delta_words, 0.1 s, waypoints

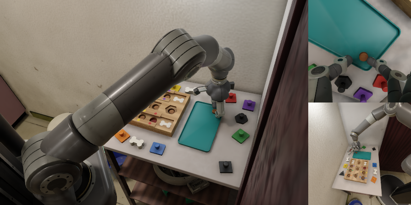R 174 876 754, 0 100 0, -9 0 100, 33, tips 0 -29 176, 30 125 157, 0 27 177, -30 125 157. Base. Camera 914, -9 72 68, 99 12 0

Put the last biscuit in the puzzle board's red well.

R left 1 up 2 away 10 ccw 1 open 1t500501500i500500500m500500500r500500501 B499500500
